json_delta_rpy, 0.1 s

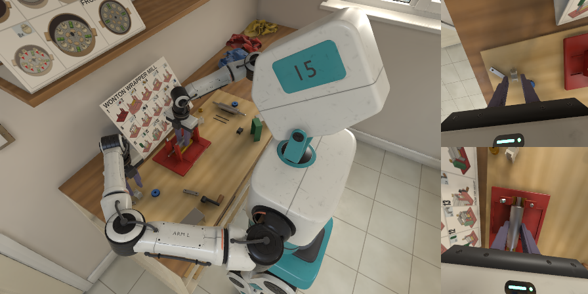R 555 -91 934, 9 1 -100, -100 1 -9, 31. L 569 203 935, 0 0 -100, -8 -100 0, 35. Base. Camera 32 453 1773, 33 -55 -77, -86 -52 0

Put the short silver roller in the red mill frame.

{"right": {"grip": 0.36}}
